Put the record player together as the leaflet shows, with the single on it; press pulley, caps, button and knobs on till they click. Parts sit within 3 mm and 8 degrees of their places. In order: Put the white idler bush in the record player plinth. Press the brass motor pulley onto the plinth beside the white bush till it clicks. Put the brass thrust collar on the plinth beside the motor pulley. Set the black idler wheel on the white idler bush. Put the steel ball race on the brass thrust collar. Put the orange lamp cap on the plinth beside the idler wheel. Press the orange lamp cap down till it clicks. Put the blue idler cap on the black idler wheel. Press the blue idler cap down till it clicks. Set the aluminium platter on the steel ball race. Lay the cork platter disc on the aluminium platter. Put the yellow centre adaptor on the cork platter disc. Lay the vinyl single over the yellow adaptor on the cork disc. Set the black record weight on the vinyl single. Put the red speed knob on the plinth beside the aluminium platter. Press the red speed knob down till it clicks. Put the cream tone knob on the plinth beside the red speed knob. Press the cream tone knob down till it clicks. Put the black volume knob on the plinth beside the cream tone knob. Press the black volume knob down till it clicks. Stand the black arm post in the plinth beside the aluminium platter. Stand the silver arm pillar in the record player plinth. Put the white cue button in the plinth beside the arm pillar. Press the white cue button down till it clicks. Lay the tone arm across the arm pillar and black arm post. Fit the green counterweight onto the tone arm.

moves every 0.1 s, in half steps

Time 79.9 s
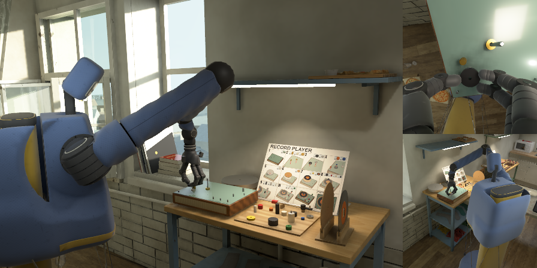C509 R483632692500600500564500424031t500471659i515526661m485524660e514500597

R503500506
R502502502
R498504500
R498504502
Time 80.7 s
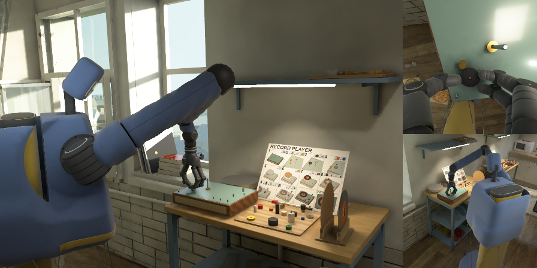C509 R483635693500600500564500423031t500471659i515526661m485524660e514502598

R498510500
R498510502
R498508502
R498506500
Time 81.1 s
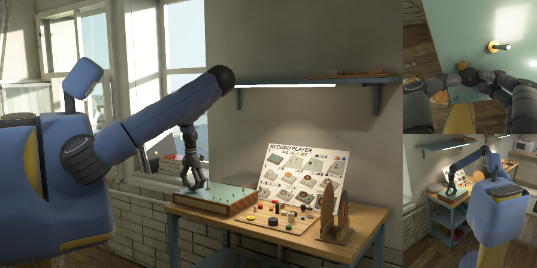C509 R483637693500600500564500424031t500472658i515526661m485525660e515503599

R498498502t500508497i500492497m500494498
Rt500509496m500493497
hold
hold
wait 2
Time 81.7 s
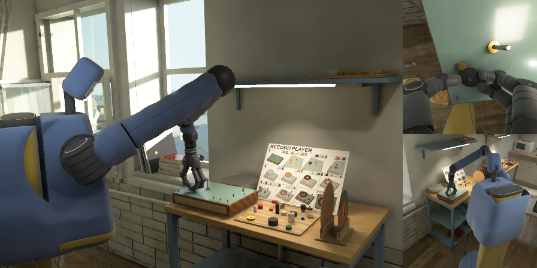C509 R483637693500600500564500424031t500472658i515526661m485524660e515503599

Rt500508497m500494498
R496498500t500504499i500496499m500497499
Rt500499500i500501500m500501500
Rt500498500i500502500m500502500
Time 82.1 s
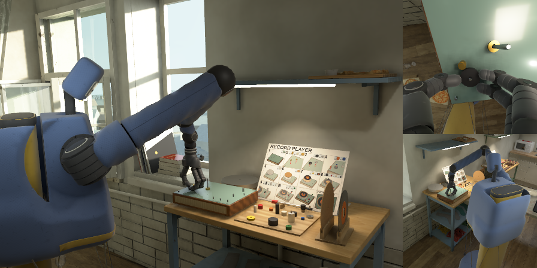C509 R483636693500600500564500423032t500471659i515527661m485525660e515503599

Rt500496500i500504500m500504500
Rt500495500i500505500m500505500
Rt500497500i500503500m500505500
Rt500499500
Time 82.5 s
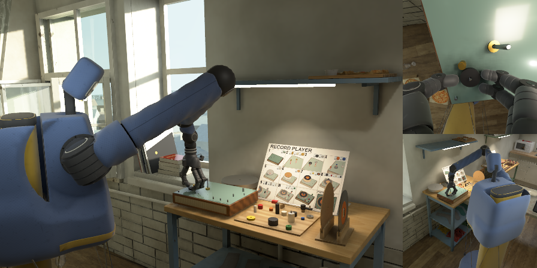C509 R483637693500600500564500423040t500467658i515531661m485529660e515503599

R498498500i500500499
hold
hold
R500482500
R504458498
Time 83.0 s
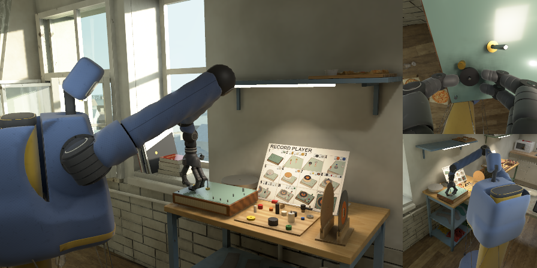C509 R483636693500600500564500424041t500467659i515531660m485531660e515502598

R524438486
R551434471
R581450456
R600474448
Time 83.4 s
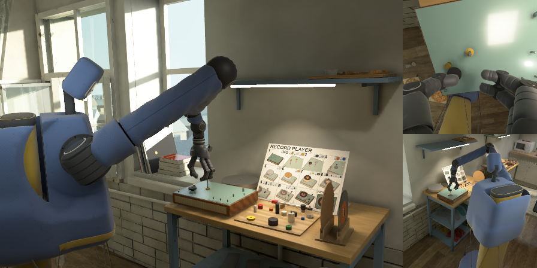C509 R496623685500600501564500424041t500467659i515531660m485531660e515496586

R608492445498502500500e519498432
R608496445e516500437
R606496444e516504439
R606498444e516508441
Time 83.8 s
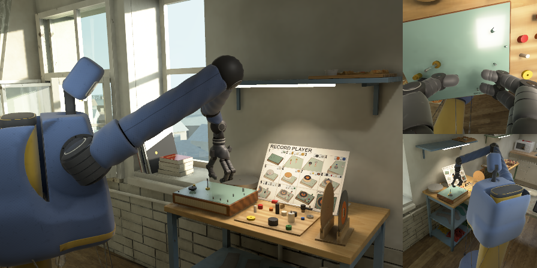C509 R520622674500600500564500423041t500467659i515531660m485531660e519496572

R606500443500502500500e514508445
R606498443
R606496442500502498500
R606498444
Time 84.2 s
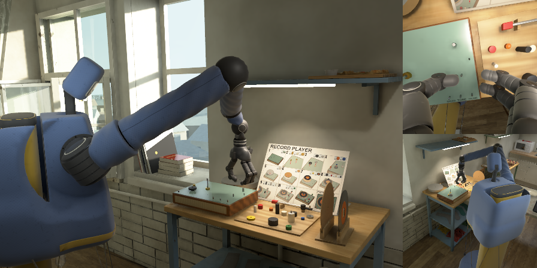C509 R543623661499600501563501422041t500467659i515531660m485531660e522497560

R606498442498502498500
R606498442
R606496444e521538468
R606498442498502498500
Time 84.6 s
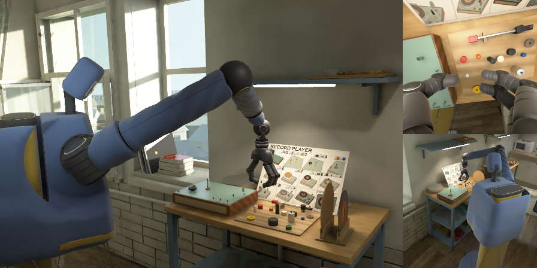C509 R564622651499600500562501422041t500467659i515531660m485531660e524501553

R608500443
R606498444
R606496444
R606496442500502498500
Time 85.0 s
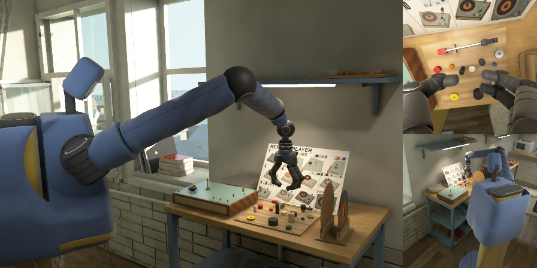C509 R587623639499600500562501421041t500467659i515531660m485531660e527505550

R604510444
R600528448498502496500
R576556460498502496500
R549580475e531580509
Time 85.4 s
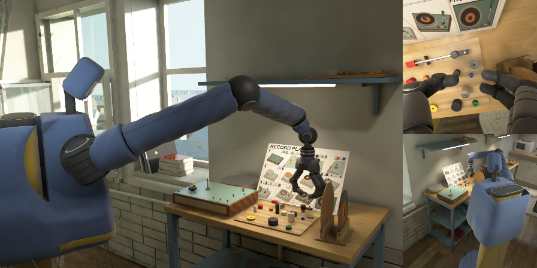C509 R609631627499600500560501420041t500467659i515531660m485531660e530513553

R521580488e528576503
R506566497e520558502
R498534502
hold
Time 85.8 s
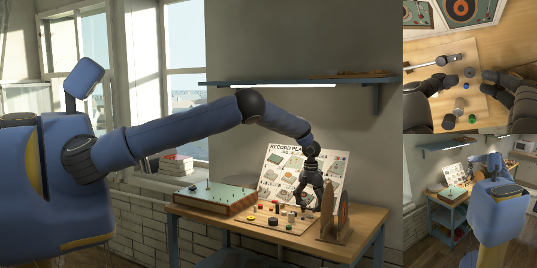C509 R612643626500600500560500420041t500467659i515531660m485531660e534523552

R496498502
hold
Rt500502500i500498500m500498500
R496504502t500506500i500495500m500495500
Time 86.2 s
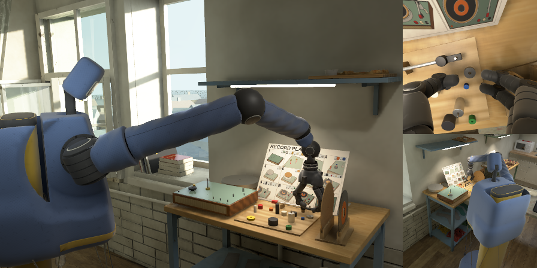C509 R612644626500600500560500420040t500468659i515530660m485530660e534524552

R496514502m500495500
R496522500i500495500m500495500
R496522500t500498500i500499500m500499500
R496524500t500501499i500498499m500498499
